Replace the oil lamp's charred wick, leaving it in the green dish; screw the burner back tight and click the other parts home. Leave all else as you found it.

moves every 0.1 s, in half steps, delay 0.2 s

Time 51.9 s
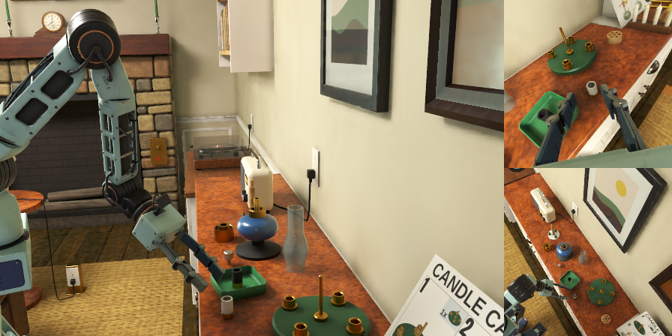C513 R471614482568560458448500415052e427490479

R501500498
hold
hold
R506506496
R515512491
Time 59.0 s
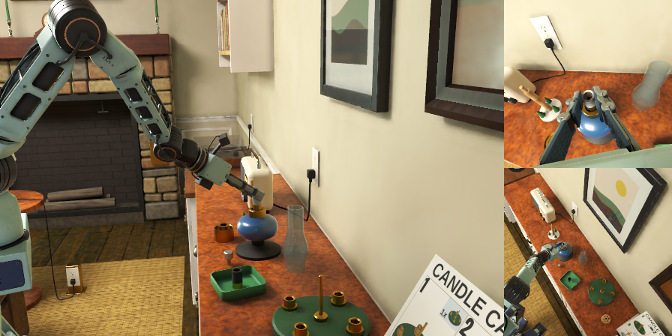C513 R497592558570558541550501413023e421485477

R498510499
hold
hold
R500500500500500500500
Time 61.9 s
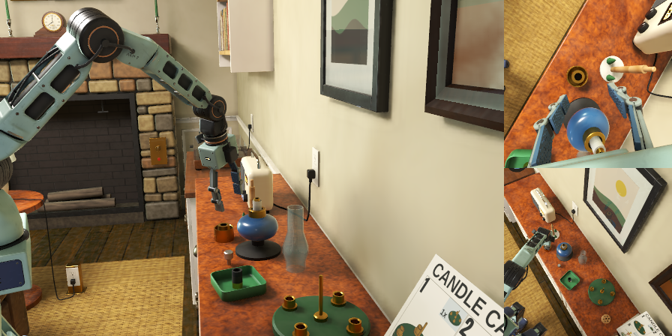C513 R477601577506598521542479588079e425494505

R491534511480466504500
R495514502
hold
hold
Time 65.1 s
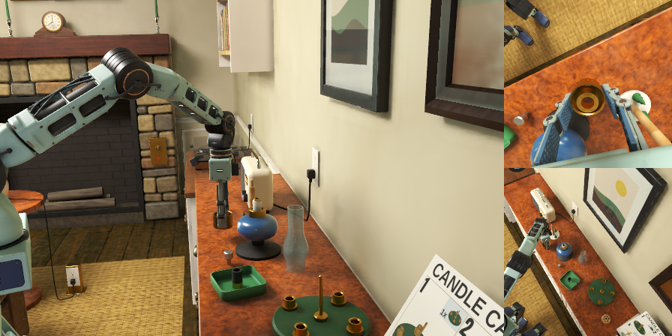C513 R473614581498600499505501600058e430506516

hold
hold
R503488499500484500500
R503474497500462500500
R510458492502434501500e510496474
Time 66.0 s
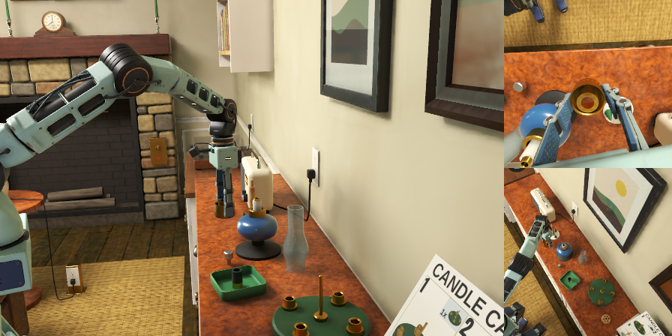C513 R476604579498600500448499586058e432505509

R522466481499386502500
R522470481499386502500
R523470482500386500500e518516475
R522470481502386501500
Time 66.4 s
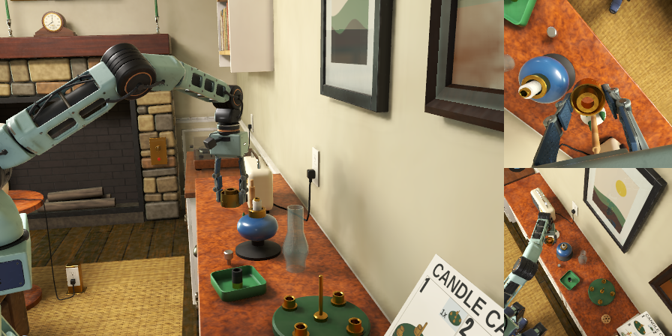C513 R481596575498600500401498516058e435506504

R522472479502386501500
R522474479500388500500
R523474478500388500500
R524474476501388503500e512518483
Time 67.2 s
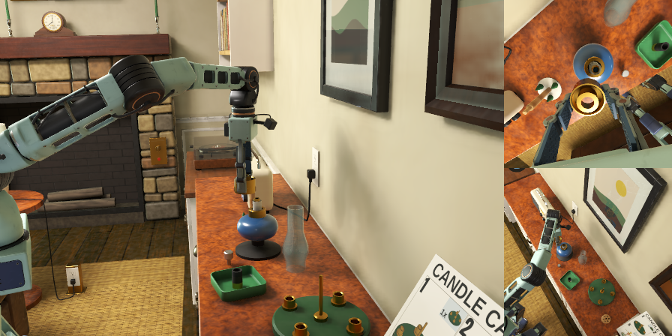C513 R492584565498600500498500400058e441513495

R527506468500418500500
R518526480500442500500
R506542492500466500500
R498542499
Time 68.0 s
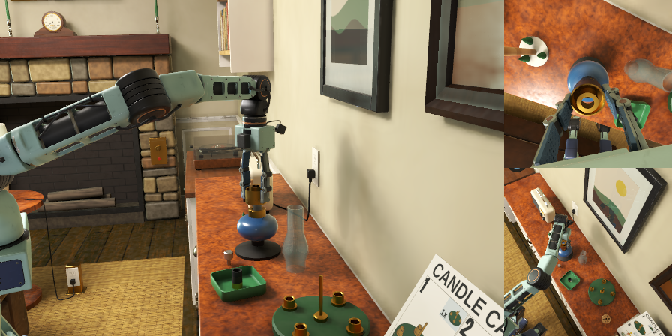C513 R498592558498600499569501428058e444518490

hold
hold
R502500501
R504502502
R503506499
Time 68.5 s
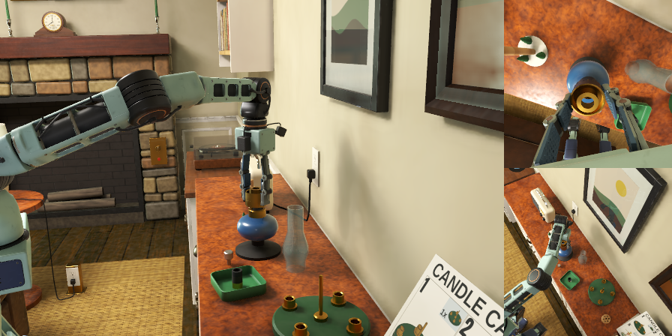C513 R498591558498600500569501428058e444518491

R501508498
R500510500e502510495
R500510500
R500510500
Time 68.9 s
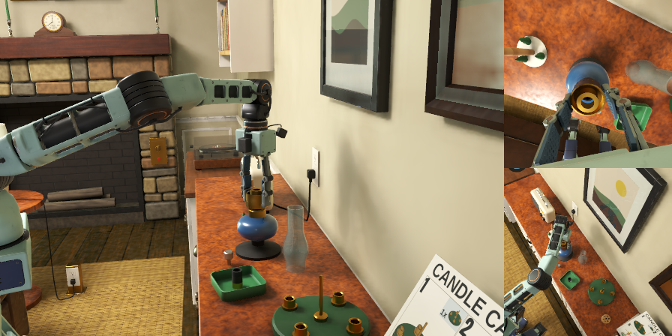C513 R499593558498600499569501428058e444520490

R500508500
R499508502
R500508500
R500510500
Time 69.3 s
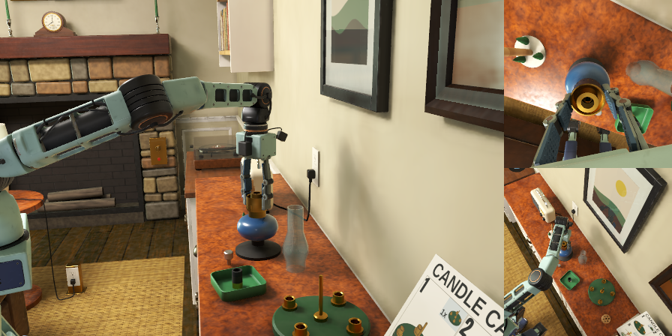C513 R499595558498600499569501428058e445521490

R500510500
R500508500
R500508500
R500510500
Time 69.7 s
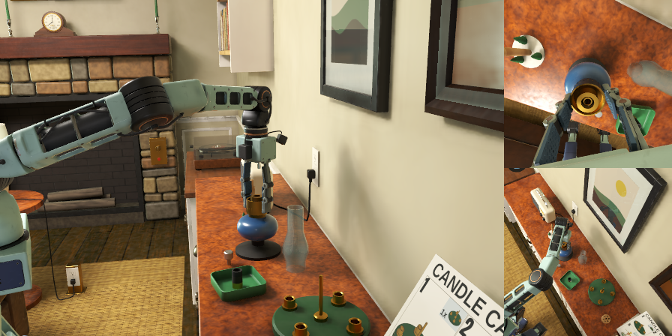C513 R499597558498600499569501428058e445522490

R500500500
hold
hold
hold
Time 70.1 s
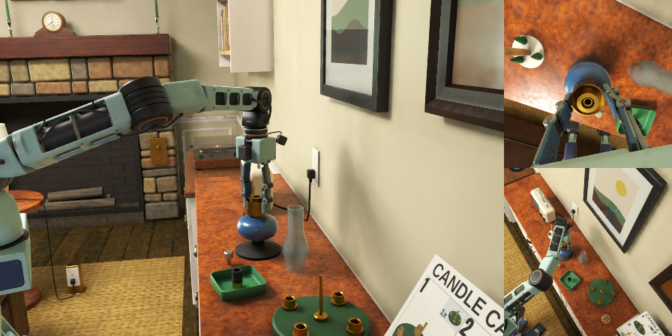C513 R499597558498600500569501428058e445522490

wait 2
R500500500500550500500
R500500500498600499500
R500500500499616497500
R500500500497616497500e493486506
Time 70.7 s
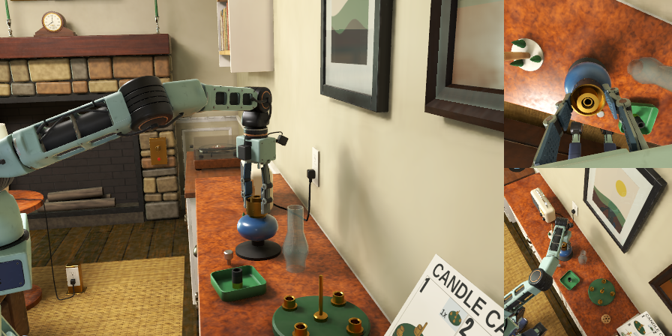C513 R499597558497600500548501412058e444520491

R501500498496616498500
R501500498496616498500
R501500498496616498500
R501500498496618500500
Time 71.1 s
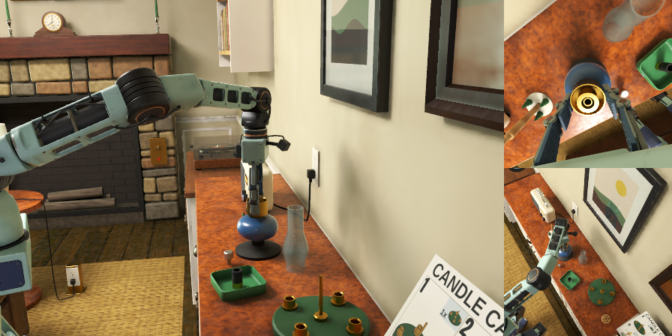C513 R499598558498600501462500407058e443516492

R501498498496618500500e492492512
R502498496496616498500
R502498496498618499500
R502498496498618499500
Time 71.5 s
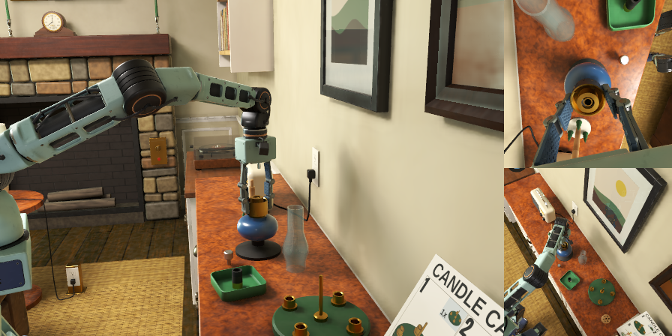C513 R499598559499600500404498472058e441513495

R502498496498616499500
R499498497498618499500
R499498497499618497500
R499496497497618497500e491488511
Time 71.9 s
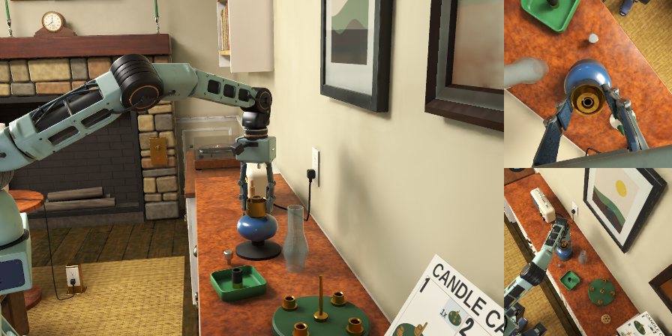C513 R499598559498600500418498557058e438510499

R501496498496618498500
R501496498498618499500
R501496498499616497500
R501496498497618497500
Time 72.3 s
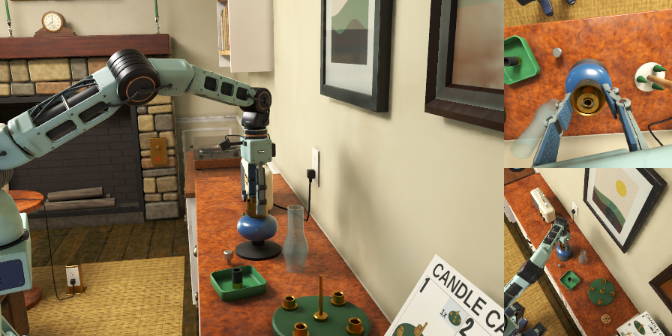C513 R499598558497600499493501600058e436508502

R501496498497618497500
R501496498496618498500
R501496498498616499500
R501496498498618499500e491496516
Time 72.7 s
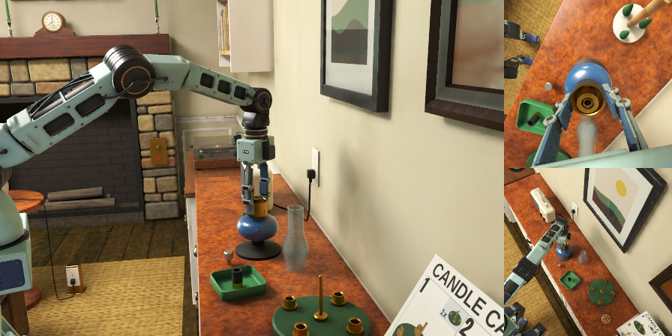C513 R499598558498600500574502567058e433505506

R501496498496618498500
R501496498496616498500
R501494498498616499500
R501496498501608498511
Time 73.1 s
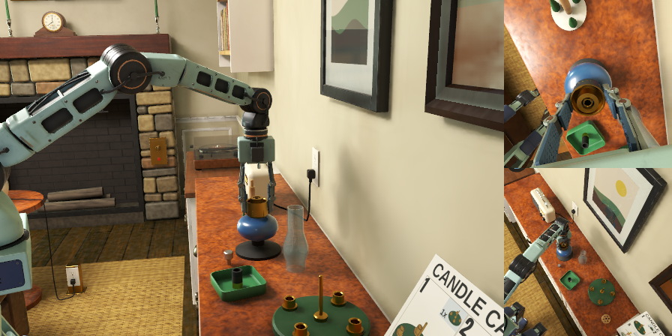C513 R499599558498600499599502484057e431504510

R503494499501568498500
R500496500498524499500
hold
R499504502500490500500
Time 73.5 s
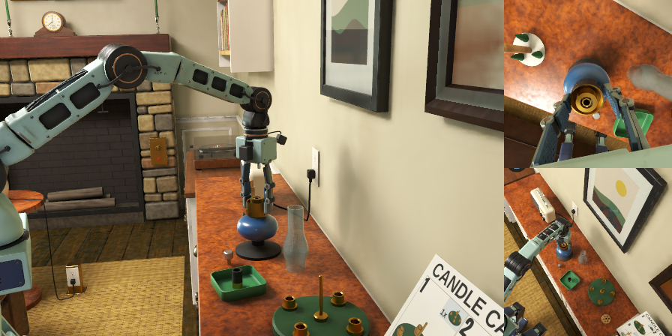C513 R499598558498600500569502428069e429503513

R500502500502452501500
R500502500499412502500e513508480
R500500500500394500500
R500500500502390501500
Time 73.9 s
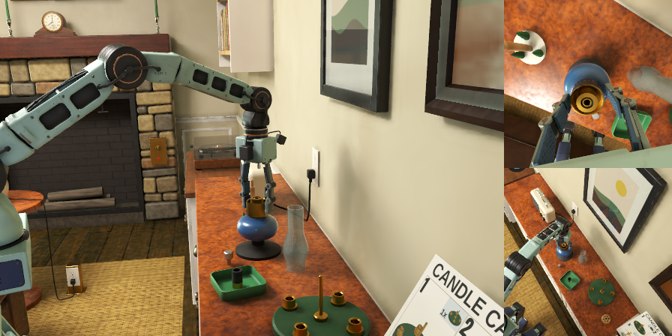C513 R499598558498600500585502447069e430503511

R498500499501390503500
R500502500499390502500
R500502500500390500500
R500500500502392501500e512508477
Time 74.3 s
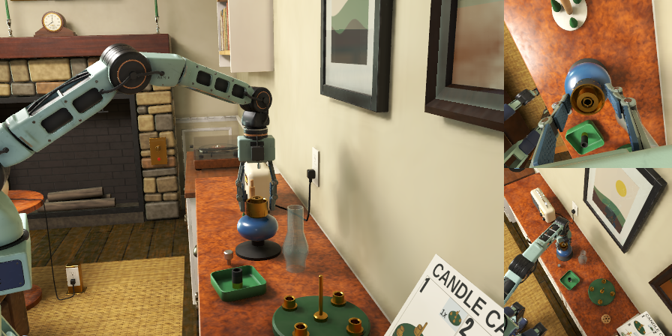C513 R499598558498600499596503528069e433505507

R500500500501390503500
R500500500501390503500
R497502501502390501500
R499502497500390500500
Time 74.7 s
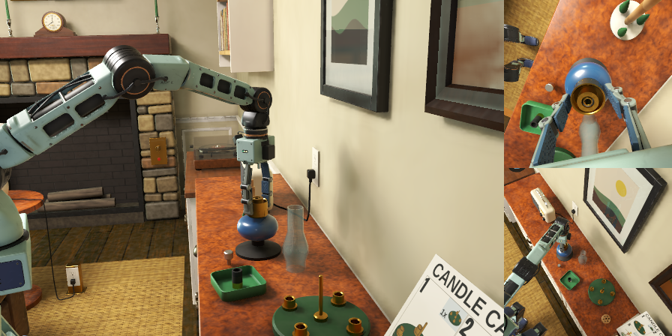C513 R499598558498600499543502590069e435507503

R501500498500390500500e513512480
R502500501501390503500
R500500500501390503500
R499502502502390501500
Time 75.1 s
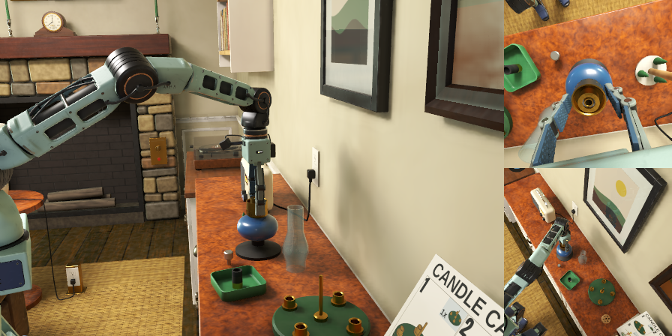C513 R499598558498600500461500592069e438509499

R499500502500390500500
R501502498500390500500e512516483
R500502500501390503500
R501500498501390503500
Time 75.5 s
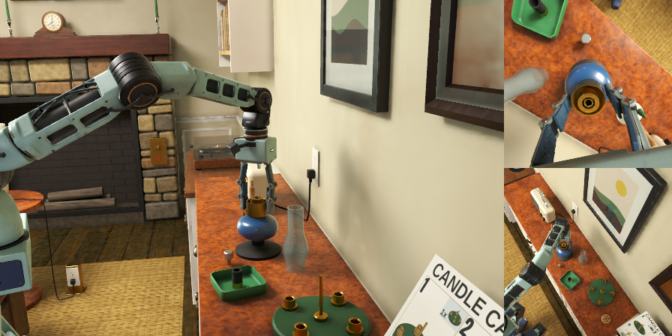C513 R499598558498600499406499533069e440512496

R499500502502390501500
R497500501500390500500e509514484
R500502500500390500500
R500502500502390501500
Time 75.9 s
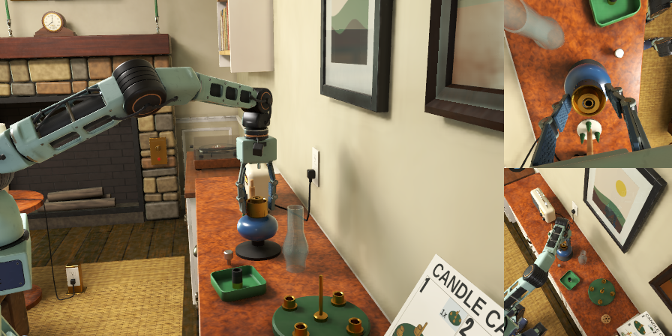C513 R499598558498600500413498451069e442515494

R500500500502392501500
R500500500502392501500
R499500502501390503500e508520493
R500500500499390502500
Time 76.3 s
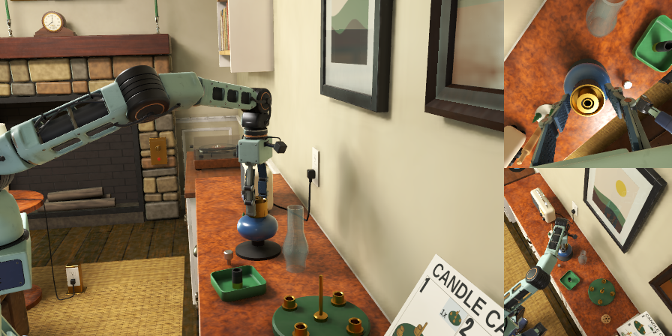C513 R499598558498600500478500402069e444518491

R500502500500390500500
R500500500502398501500e507518490
R500500500502436501500
hold
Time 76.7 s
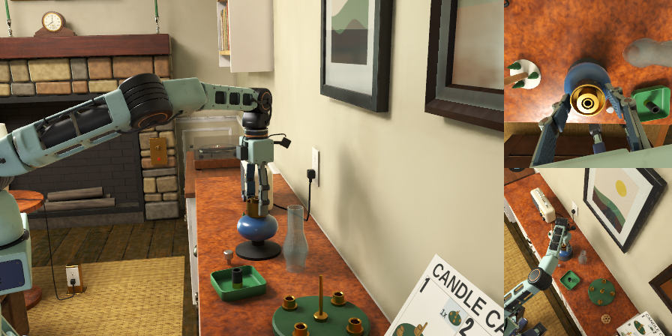C513 R499598558498600499558501418069e445522490

R499500502500498500500
hold
R500500500500500500478
R498500499
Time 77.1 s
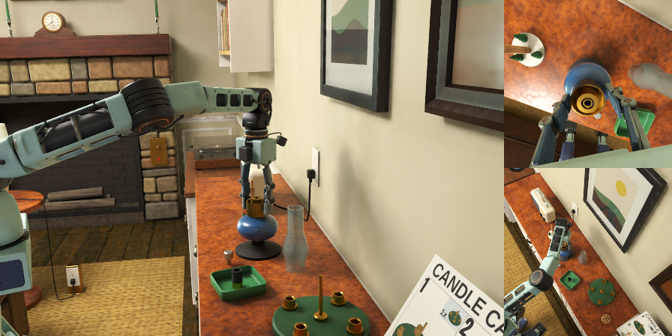C513 R499598558498600500572501430069e445522490

hold
R500500500
hold
hold
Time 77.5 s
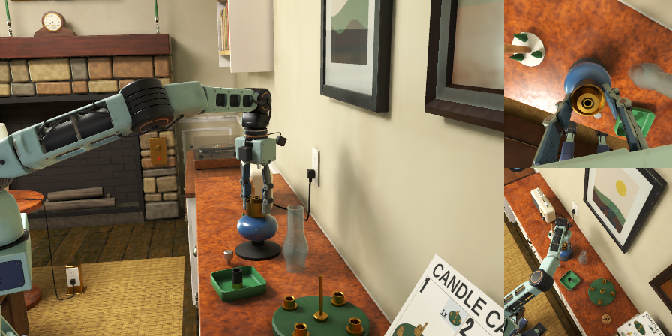C513 R499598558498600500572501430058e445522490

R500500500500508500500
R500500500500546500500
R500500500498588499500
R500500500498606499500
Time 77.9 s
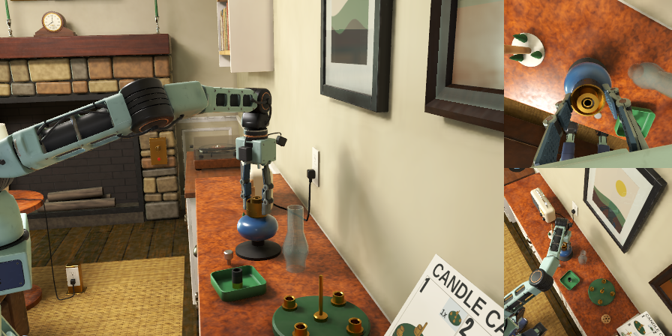C513 R499598558498600500566501425058e445521490

R500500500498610499500e494488508
R501500498496610498500
R501500498496610498500
R501500498496610498500
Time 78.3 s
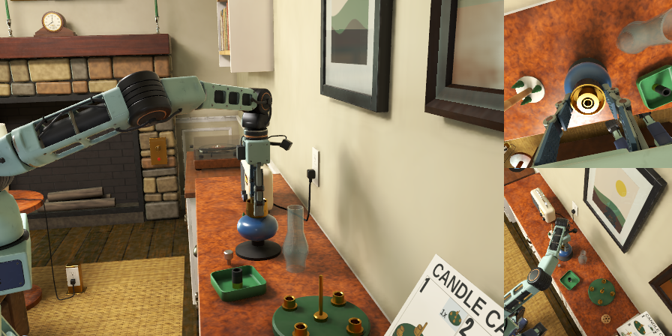C513 R499598558497600501492501400058e444518491

R501500498496610500500e492488514
R501500498497610501500
R501500498497610501500
R502498496497610501500e493490516
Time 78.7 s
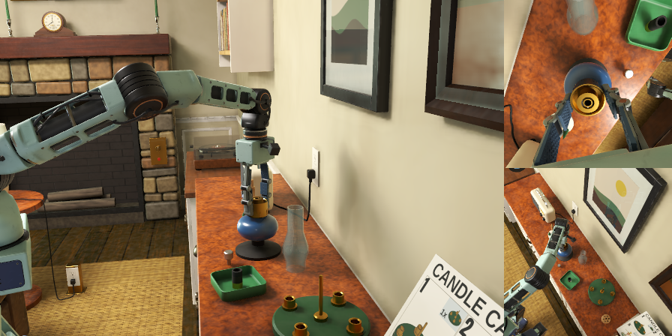C513 R499599559498600501415499448058e442514493

R502498496497610501500
R502498496497610501500
R500498496497610501500e493490516
R499498497497610501500
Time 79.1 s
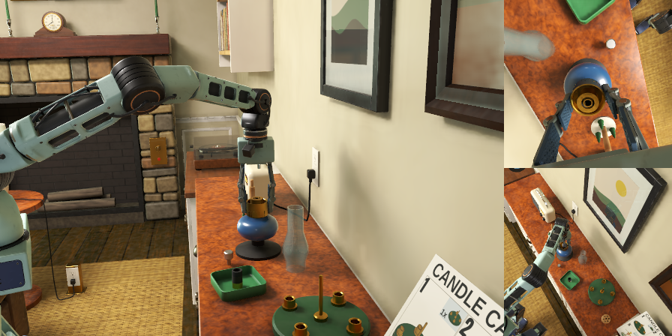C513 R499599559498600501402498518058e440511496

R499498497498610499500
R499498497498610499500
R499498497498610499500e492490514
R499496497498610499500
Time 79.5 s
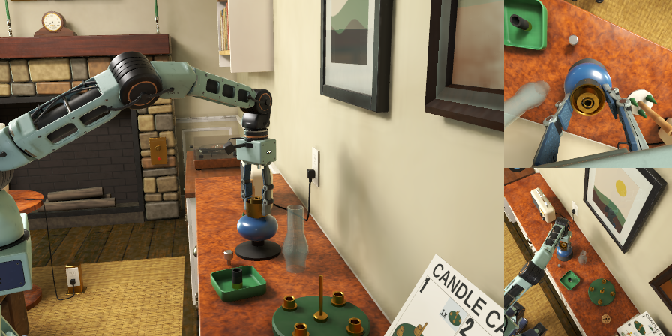C513 R499599559498600500448499585058e437509500

R499496497496608498500
R499496497496610500500
R498496499497610501500
R498496499498610499500e492492518
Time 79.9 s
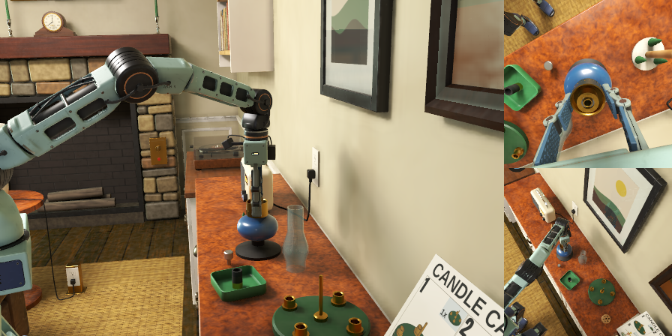C513 R499599558498600500528500596058e435506503

R500496500496610498500
R500496500497610501500
R500496500498610499500
R500496500498608499500
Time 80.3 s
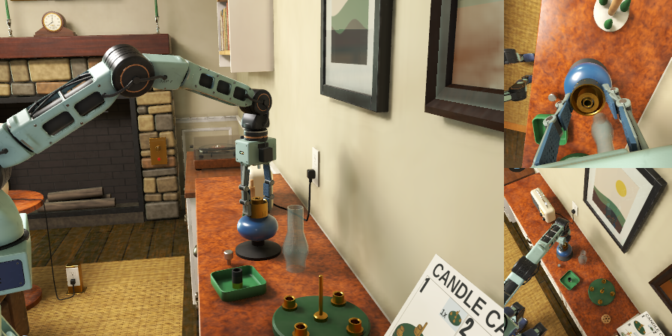C513 R499599558498600500591502542058e433504507

R502496501500610500500e493498516
R502494501500610500500
R502494501498602499511
R502494501498564499500
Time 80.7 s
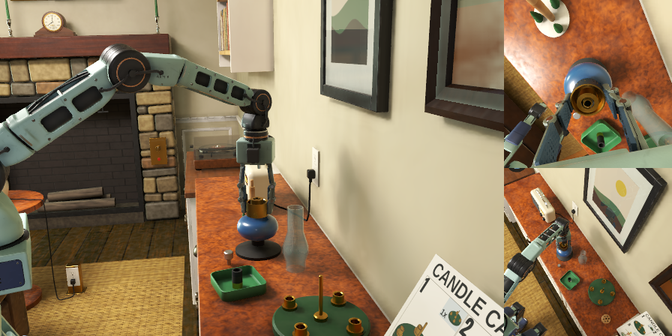C513 R499600558498600500592502461058e430503511

R501498498500522500500
hold
R498502499500492500500
R497502501500458500500
